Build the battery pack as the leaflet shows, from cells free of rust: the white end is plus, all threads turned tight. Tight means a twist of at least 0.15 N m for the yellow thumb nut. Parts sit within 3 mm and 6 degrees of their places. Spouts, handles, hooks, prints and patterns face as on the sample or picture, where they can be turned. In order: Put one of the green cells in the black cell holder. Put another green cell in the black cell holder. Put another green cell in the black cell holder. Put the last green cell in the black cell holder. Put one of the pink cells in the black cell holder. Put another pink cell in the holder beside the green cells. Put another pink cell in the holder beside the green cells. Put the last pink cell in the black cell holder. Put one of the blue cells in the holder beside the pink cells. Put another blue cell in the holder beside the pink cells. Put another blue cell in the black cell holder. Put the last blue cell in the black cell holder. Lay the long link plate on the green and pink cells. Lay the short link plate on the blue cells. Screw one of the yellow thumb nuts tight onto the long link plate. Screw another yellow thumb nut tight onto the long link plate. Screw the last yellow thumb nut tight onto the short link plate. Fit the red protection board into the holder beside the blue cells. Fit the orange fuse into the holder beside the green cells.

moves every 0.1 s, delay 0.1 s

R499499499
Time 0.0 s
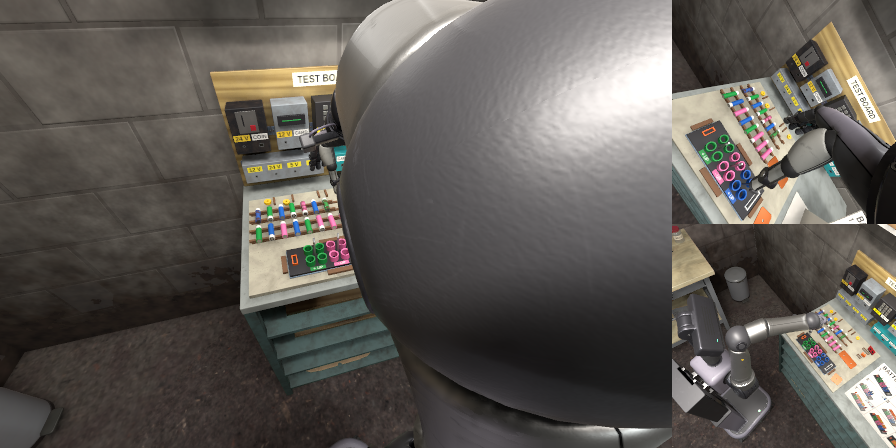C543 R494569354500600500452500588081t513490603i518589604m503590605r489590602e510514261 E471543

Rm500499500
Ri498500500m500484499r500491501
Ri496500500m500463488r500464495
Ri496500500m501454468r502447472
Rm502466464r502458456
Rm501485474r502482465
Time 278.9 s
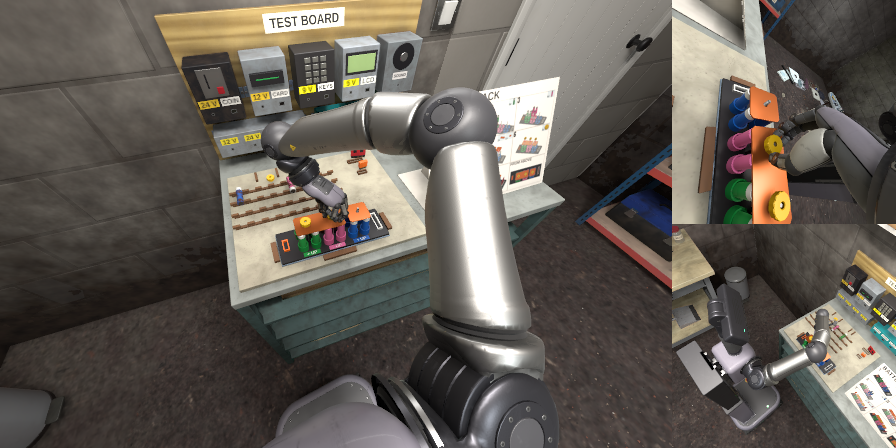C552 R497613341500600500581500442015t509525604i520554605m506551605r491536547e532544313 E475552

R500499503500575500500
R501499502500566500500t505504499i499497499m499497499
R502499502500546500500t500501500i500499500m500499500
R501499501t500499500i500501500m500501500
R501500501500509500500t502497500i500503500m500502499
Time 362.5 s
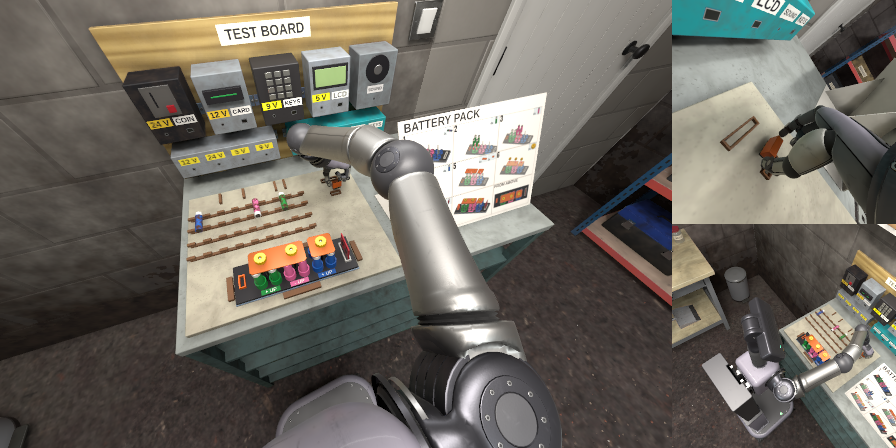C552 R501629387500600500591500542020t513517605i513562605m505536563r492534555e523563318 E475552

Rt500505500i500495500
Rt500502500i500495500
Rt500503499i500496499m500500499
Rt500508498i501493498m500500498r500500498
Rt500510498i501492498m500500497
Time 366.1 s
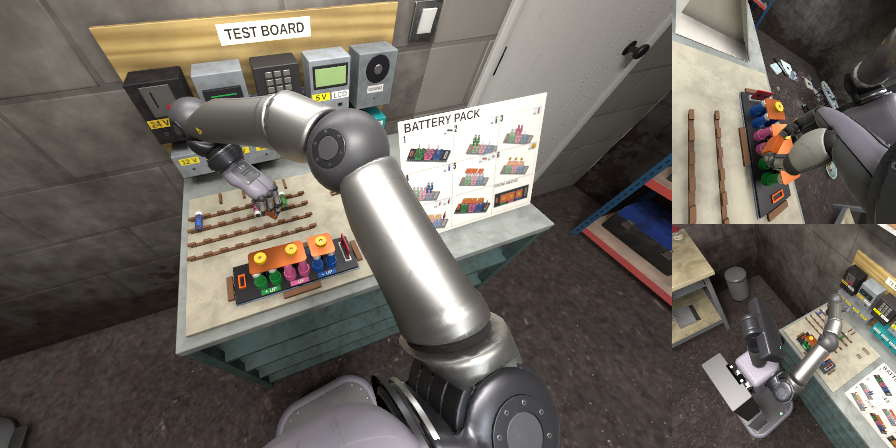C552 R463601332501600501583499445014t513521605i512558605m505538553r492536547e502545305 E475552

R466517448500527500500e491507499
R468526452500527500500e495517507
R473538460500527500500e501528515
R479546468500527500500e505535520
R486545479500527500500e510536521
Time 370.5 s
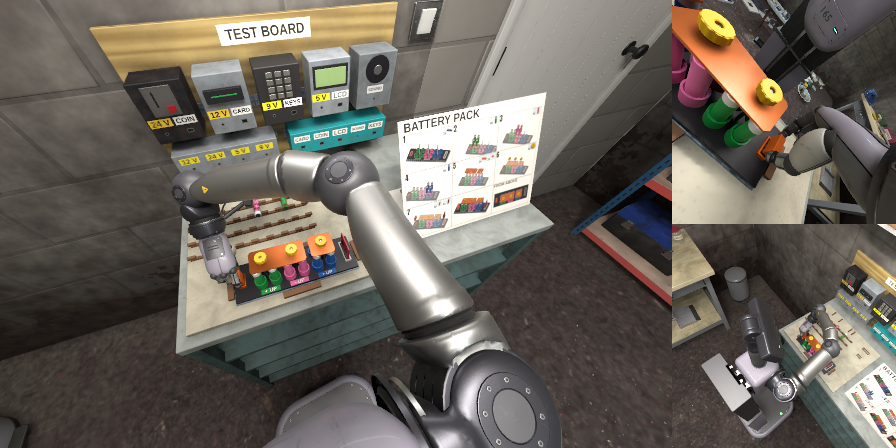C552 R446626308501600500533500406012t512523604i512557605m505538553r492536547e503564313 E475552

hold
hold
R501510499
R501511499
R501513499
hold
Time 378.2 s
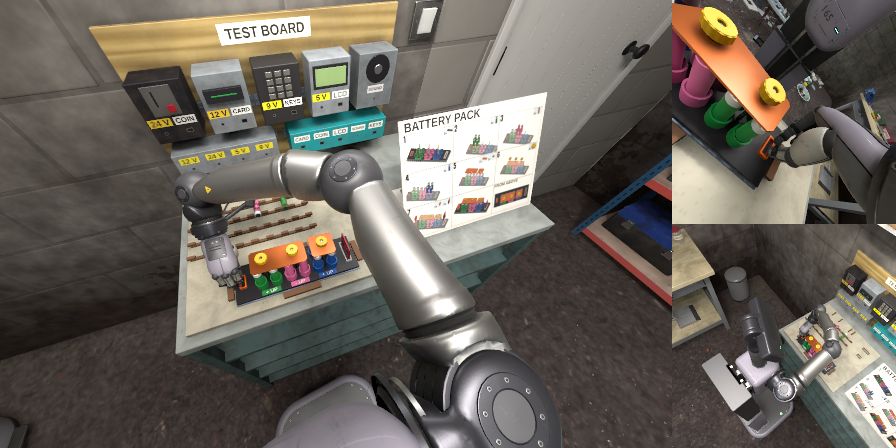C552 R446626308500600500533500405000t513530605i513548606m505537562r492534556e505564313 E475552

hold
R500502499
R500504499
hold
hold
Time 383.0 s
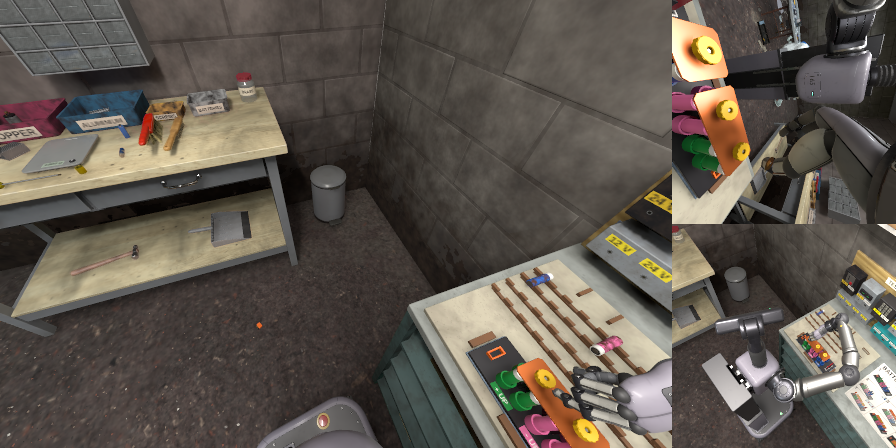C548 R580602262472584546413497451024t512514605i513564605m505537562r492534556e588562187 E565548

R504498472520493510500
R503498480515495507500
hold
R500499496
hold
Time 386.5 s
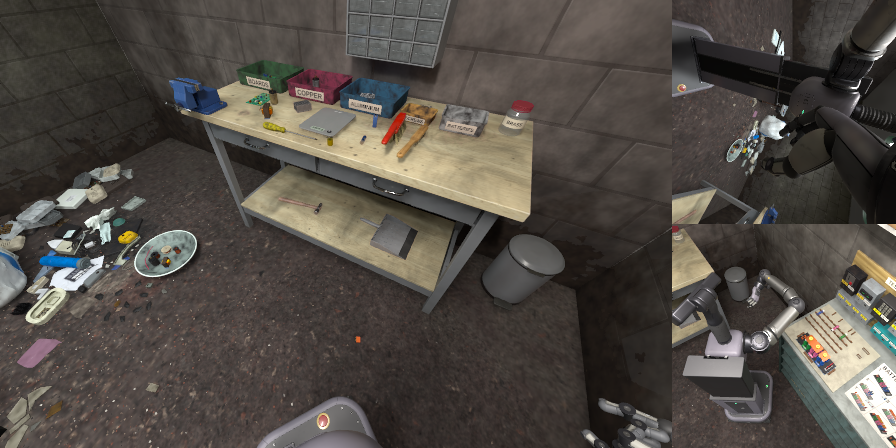C548 R581601253458567561418500443024t512514605i513564605m505537562r492534556e586569176 E565548

B523515587
B523515586
B523515585
B522515583
B521515580
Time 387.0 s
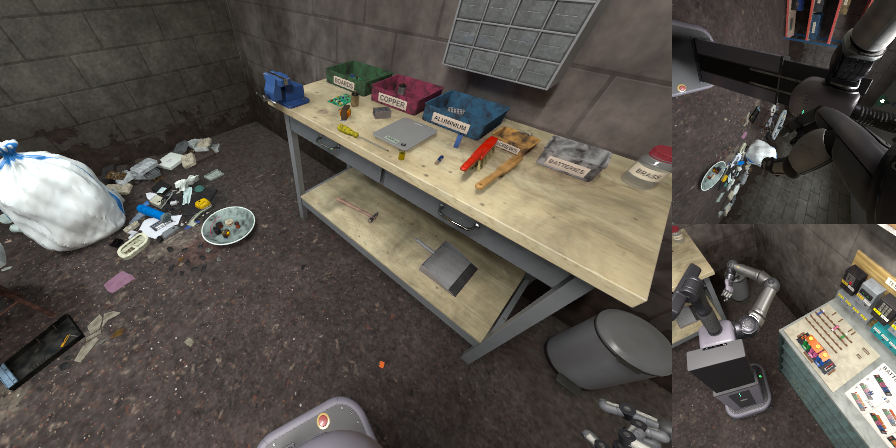C548 R581601253458567561418500443024t512514605i513564605m505537562r492534556e586569176 E565548

B520514576
B520513572
B518511568
B517510563
B515510557
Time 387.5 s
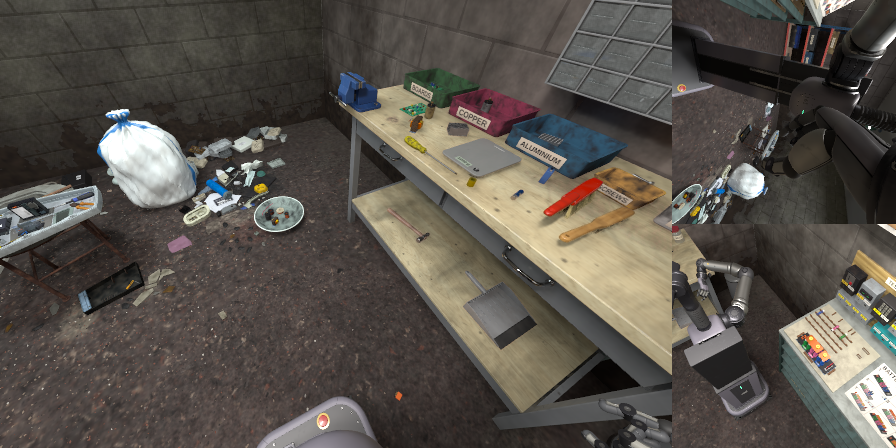C548 R581601253457567561418500443024t512514605i513564605m505537562r492534556e586569175 E565548

B514509551
B512508545
B511506538
B509505531
B507504523
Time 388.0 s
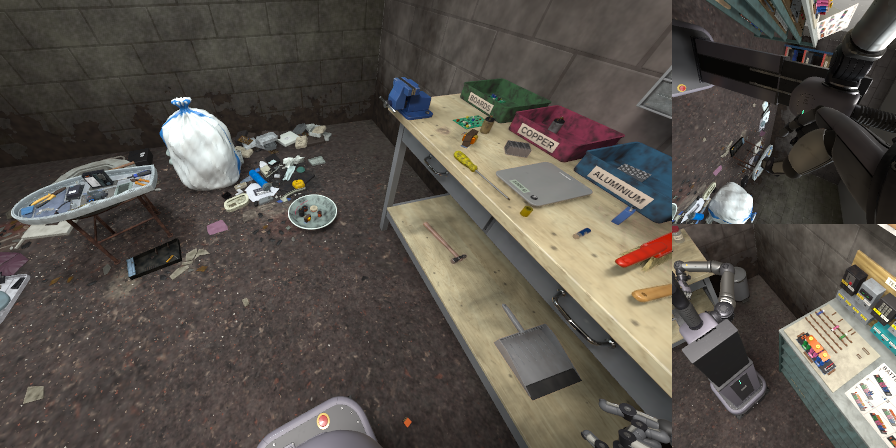C548 R581601253458567561418500443024t512514605i513564605m505537562r492534556e586569175 E565548

B504503516
B502501509
hold
hold
hold
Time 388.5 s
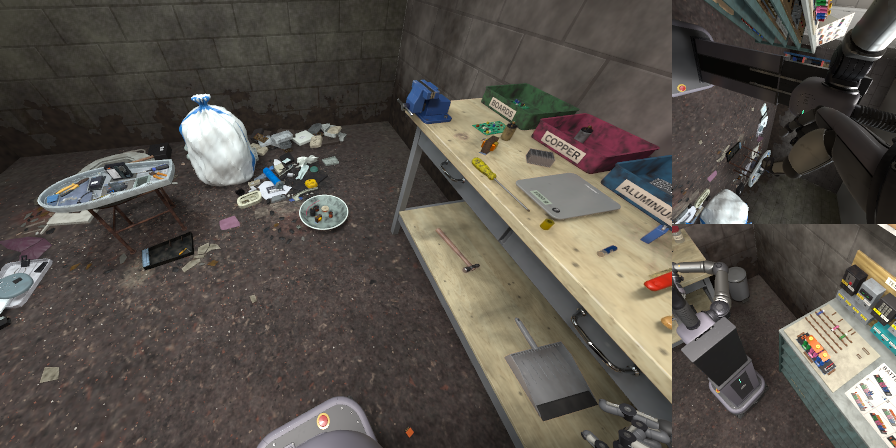C548 R581601253458567561418500443024t512514605i513564605m505537562r492534556e586569175 E565548

hold
hold
E493502
E473506
E443512
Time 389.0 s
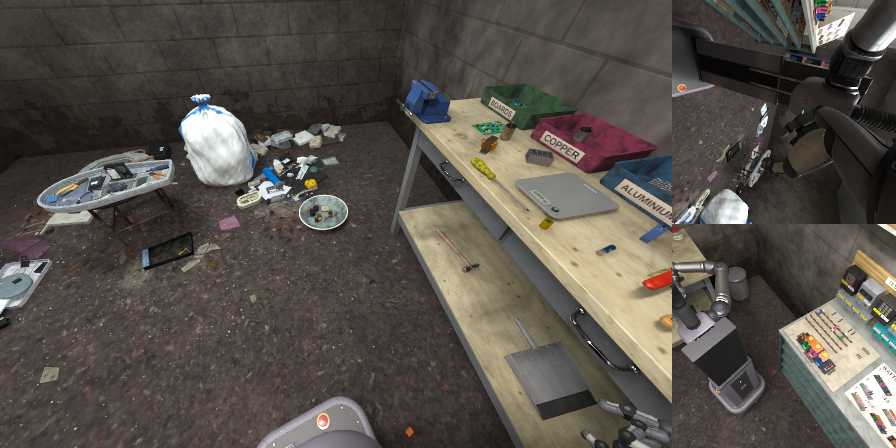C548 R581601254457567561419500442024t512514605i513564605m505537562r492534556e587569177 E564548

E410519
E380526
E357531
E345533
E343533
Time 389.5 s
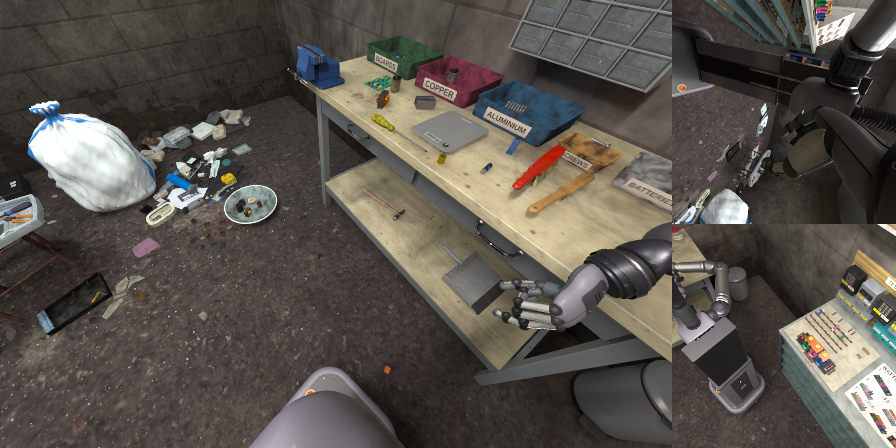C554 R562599288435567536452500412024t512514605i513564605m505537562r492534556e601566221 E538554

E353531
E373527
E403521
E439513
hold
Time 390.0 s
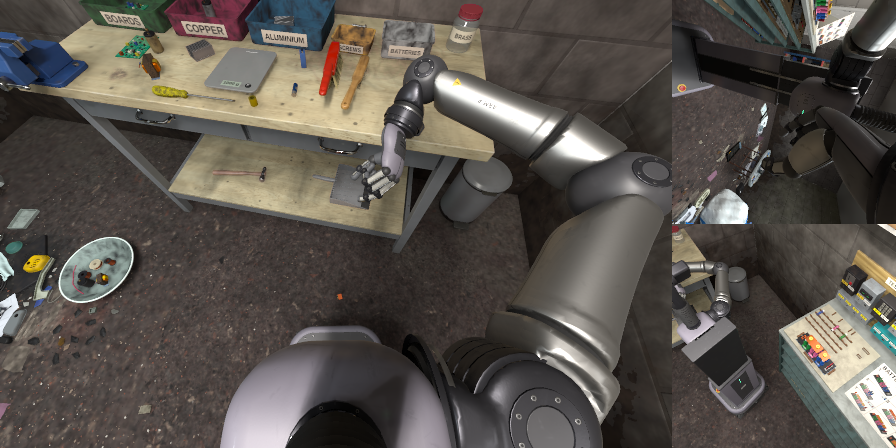C563 R506596317428567483523500403024t512514605i513564605m505537562r492534556e580563294 E496563

hold
hold
hold
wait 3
R499501499
R499504499e500504500
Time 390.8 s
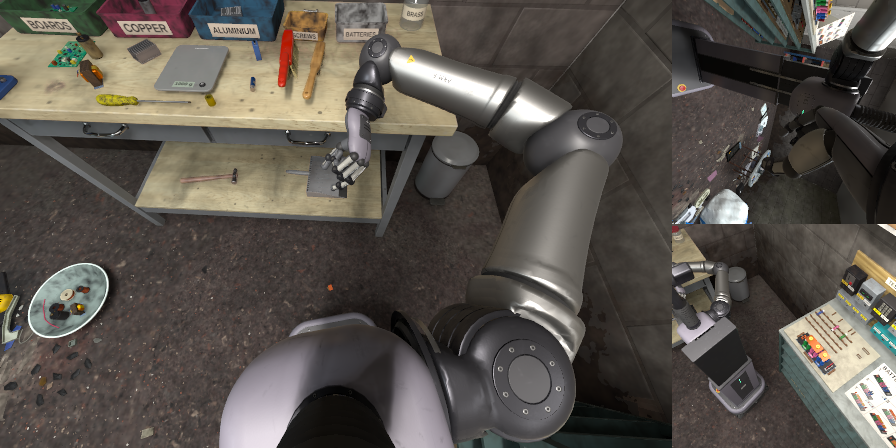C564 R497595318430567475534500406024t512514605i513564605m505537562r492534556e573563303 E490564

R499508499e500509500
R499513499e500515500
R499518499e500519500
R499523499e500523500
R499528499e500527500
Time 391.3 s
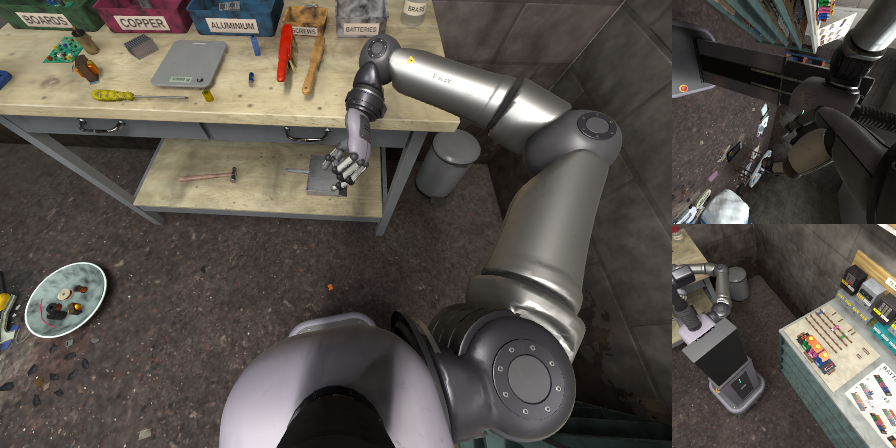C564 R497596318430567475534500406024t512514605i513564605m505537562r492534556e573562303 E490564

R500532499e500530500
R500535500e500533500
R500534500e500533500
R499533500e500533500
R499533499e500533500
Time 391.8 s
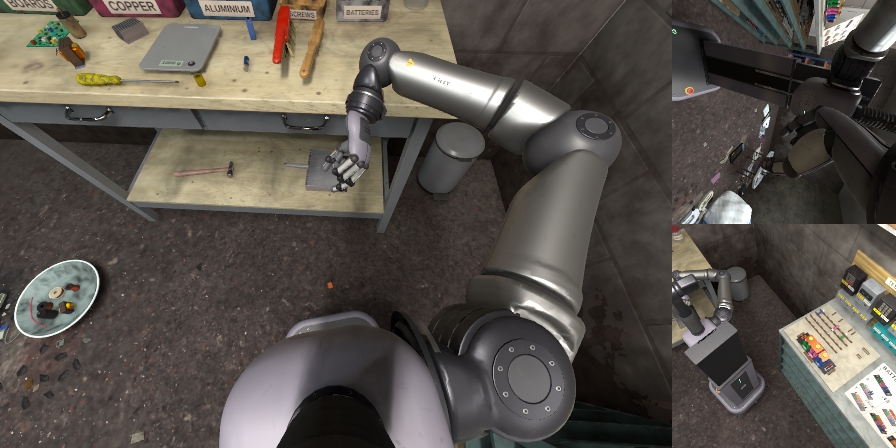C564 R497597318430567475534500406024t512514605i513564605m505537562r492534556e573562303 E490564

R499532499e500533500
R499533499e500533500
R499532499e500533500
R499532499e500533500
R499532499e500532500
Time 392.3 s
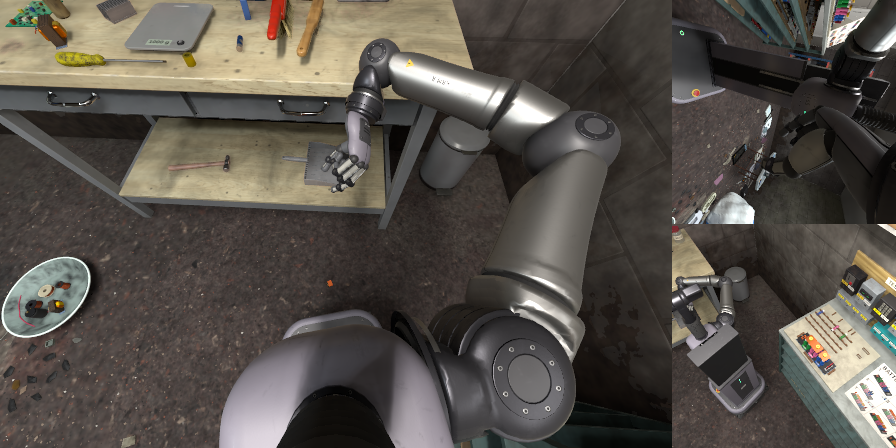C564 R497597318430567475534500406024t512514605i513564605m505537562r492534556e573562303 E490564

R499530499e500531500
R499530499e500531500
R499529499e500531500
R500530499e500531500
R500531499e500532500
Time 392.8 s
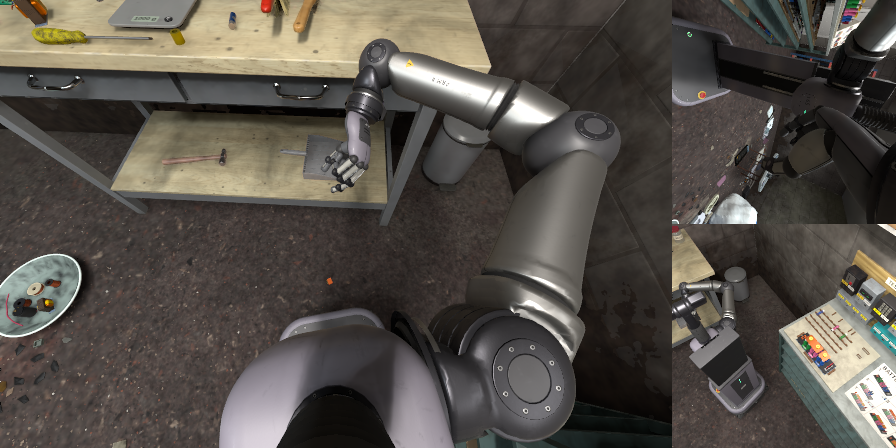C564 R497597318430567475534500406024t512514605i513564605m505537562r492534556e573562303 E490564

R500532499e500532500
R499532500e500533500
R499532500e500532500
R499530500e500531500
R499529499e500530500
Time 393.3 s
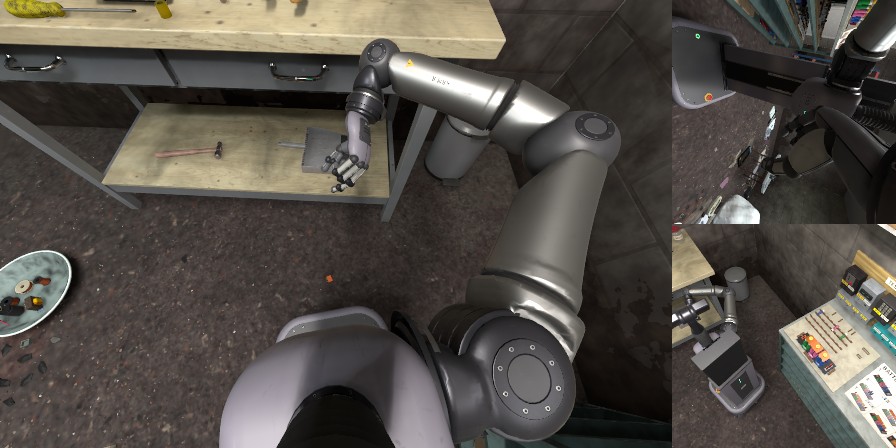C564 R497597318430567475534500406024t512514605i513564605m505537562r492534556e573562303 E490564

R499529499e500530500
R499529499e500530500
R500529499e500530500
R500529499e500531500
R500531499e500532500
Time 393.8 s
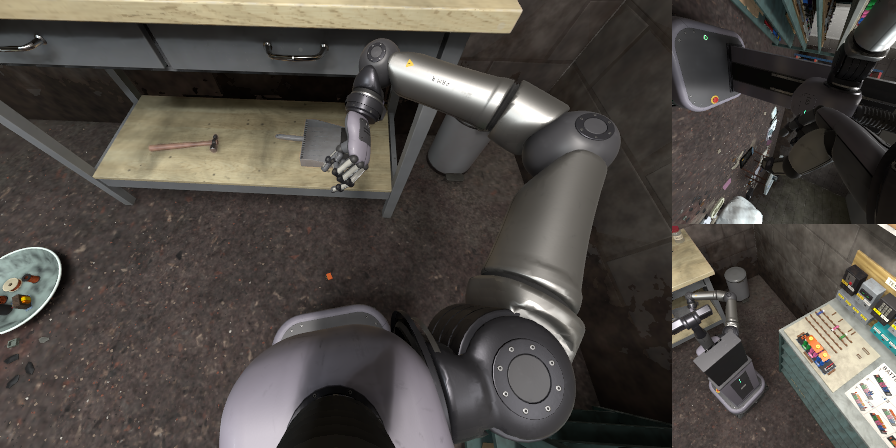C564 R497597318430567475534500406024t512514605i513564605m505537562r492534556e573562303 E490564

R499531499e500532500
R499532500e500532500
R499531500e500531500
R499530500e500531500
R499527499e500530500
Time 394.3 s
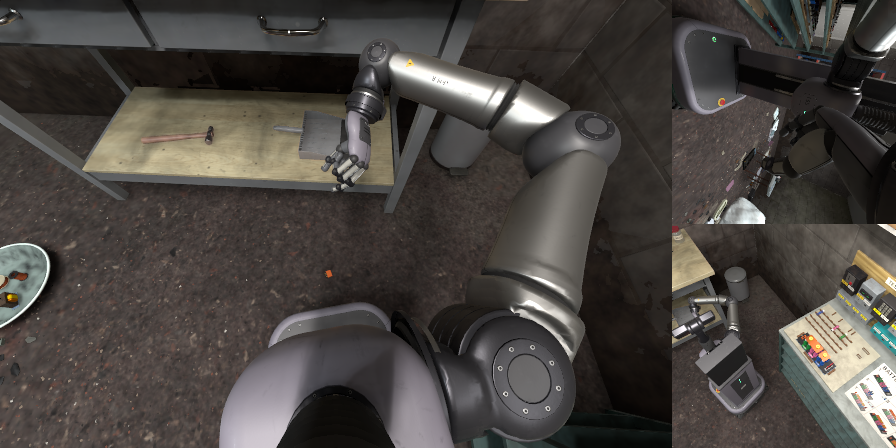C564 R497597318430567475534500406024t512514605i513564605m505537562r492534556e573562303 E490564

R500523499e500528500
R500519499e500523500
R500514499e500517500
hold
hold
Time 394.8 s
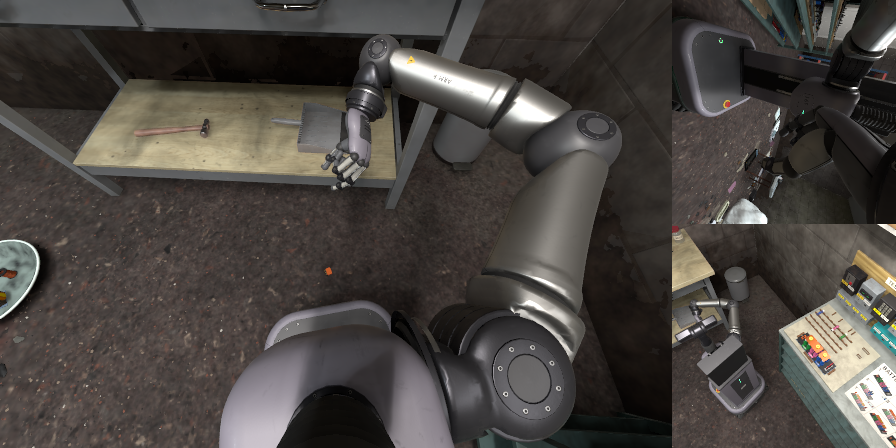C564 R497595318430567475534500406024t512514605i513564605m505537562r492534556e573563303 E490564

hold
R499501500
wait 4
R500501499
R500503499e500504500
R500508499e500508500
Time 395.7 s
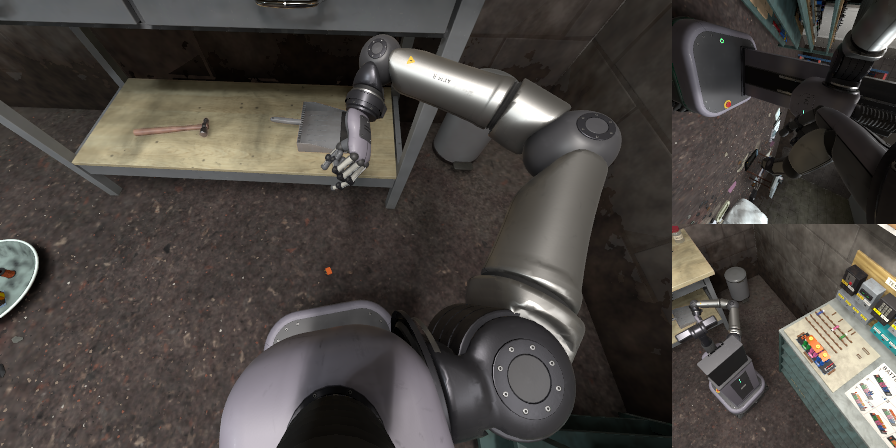C564 R497596318430567475534500406024t512514605i513564605m505537562r492534556e573563303 E490564

R499512499e500514500
R499517500e500518500
R499522500e500522500
R499527500e500526500
R500532499e500529500
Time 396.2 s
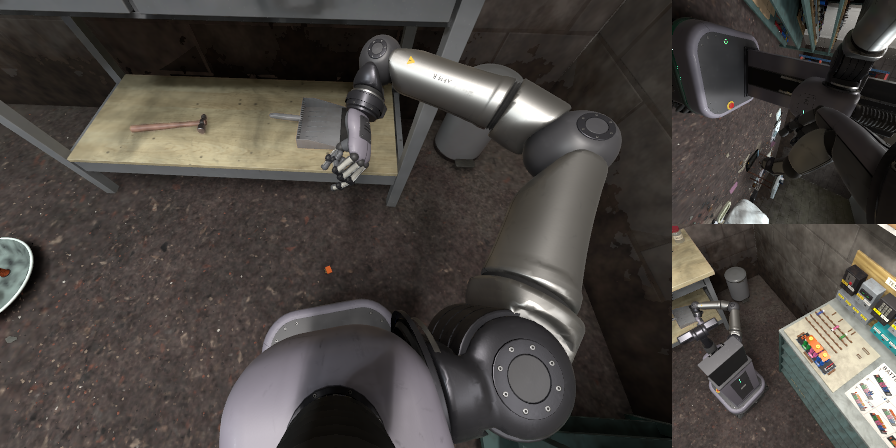C564 R497596318430567475534500406024t512514605i513564605m505537562r492534556e573562303 E490564

R500535499e500532500
R500534499e500532500
R499533500e500533500
R499532500e500533500
R499531500e500532500
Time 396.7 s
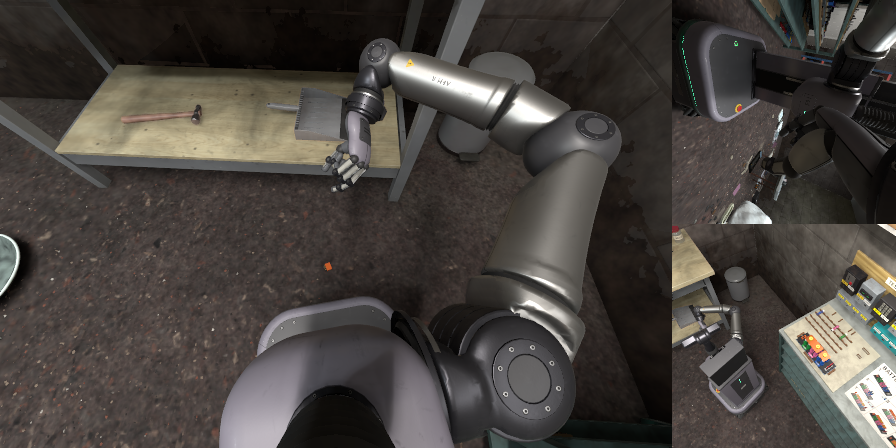C564 R497597318430567475534500406024t512514605i513564605m505537562r492534556e573563303 E490564

R500531499e500531500
R500530499e500531500
R500531499e500532500
R499531500e500532500
R499530500e500531500
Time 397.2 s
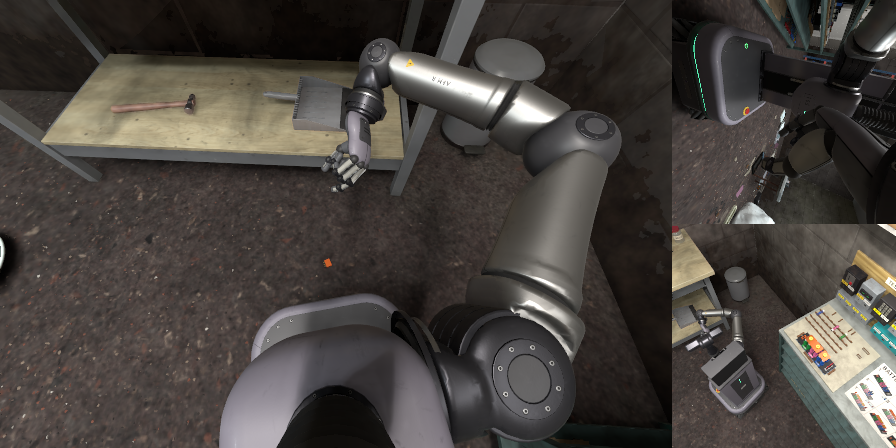C564 R497597318430567475534500406024t512514605i513564605m505537562r492534556e573562303 E490564

R499530500e500531500
R500529499e500531500
R500530499e500531500
R500531499e500532500
R500532500e500532500
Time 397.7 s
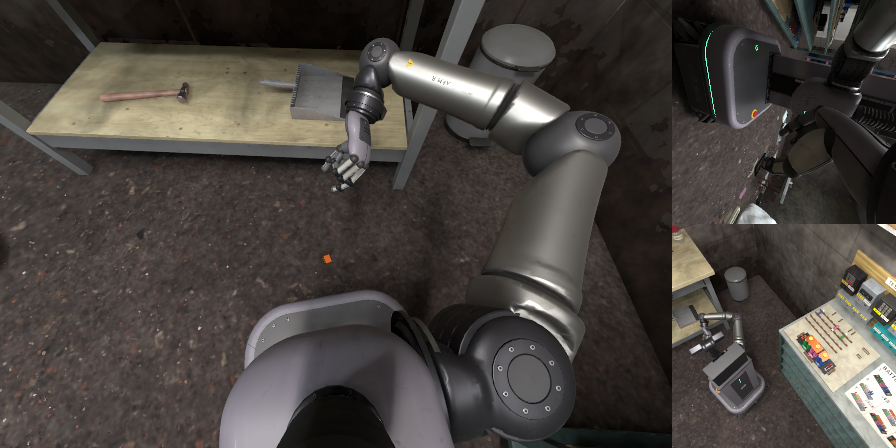C564 R497597318430567475534500406024t512514605i513564605m505537562r492534556e573562303 E490564

R499533500e500532500
R499531500e500531500
R499529499e500530500
R500528499e500530500
R500529499e500531500
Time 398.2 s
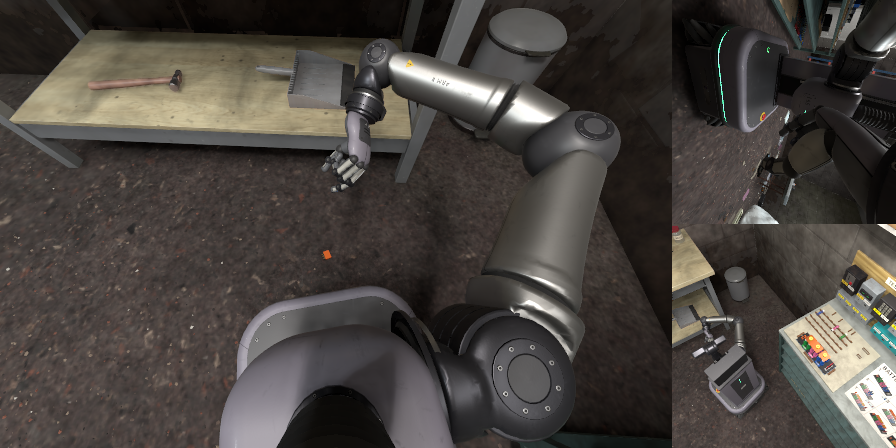C564 R497597318430567475534500406024t512514605i513564605m505537562r492534556e573562303 E490564

R500531500e500532500
R500532500e500532500
R500531500e500532500
R499532500e500532500
R499530500e500531500
